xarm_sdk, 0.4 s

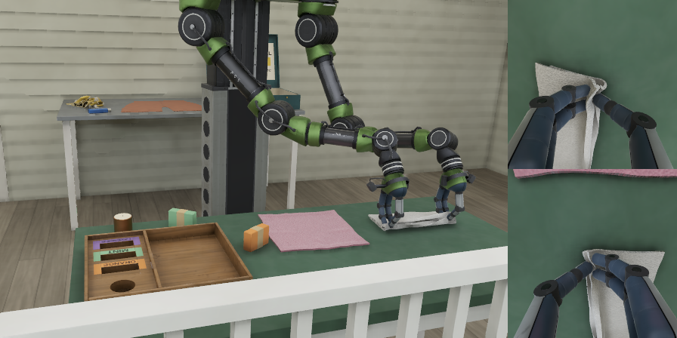R 592 185 30, 0 0 -100, -99 15 0, 0, tips 0 -8 145, 12 8 147, -12 7 146. L 624 394 29, 0 0 -100, 99 -15 0, 3, tips 0 9 142, 12 -11 145, -12 -11 145. Base. Camera 1593 -803 575, -85 44 -28, 45 89 3
right.set_servo_cartesian([591.7, 185.0, 29.8, 179.9, -0.1, -98.6])
right.set_gripper_position(0)
right.move_thumb(0.0, -8.0, 145.4)
right.move_index(11.5, 7.8, 147.0)
right.move_middle(-11.5, 6.5, 146.1)
left.set_servo_cartesian([623.5, 394.4, 28.8, -179.9, 0.0, 81.4])
left.set_gripper_position(19)
left.move_thumb(0.0, 9.2, 142.5)
left.move_index(11.5, -10.9, 144.7)
left.move_middle(-11.5, -10.6, 145.2)
base.move(0.0, 0.0, 0.0)

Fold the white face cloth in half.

right.set_servo_cartesian([592.4, 184.5, 37.9, 179.9, -0.1, -98.6])
right.set_gripper_position(229)
right.move_thumb(0.0, -25.8, 145.6)
right.move_index(11.5, 24.0, 146.3)
right.move_middle(-11.5, 24.3, 146.7)
left.set_servo_cartesian([623.4, 394.6, 38.1, -179.9, 0.0, 81.5])
left.set_gripper_position(223)
left.move_thumb(0.0, 25.3, 145.8)
left.move_index(11.5, -23.9, 147.0)
left.move_middle(-11.5, -23.8, 147.1)
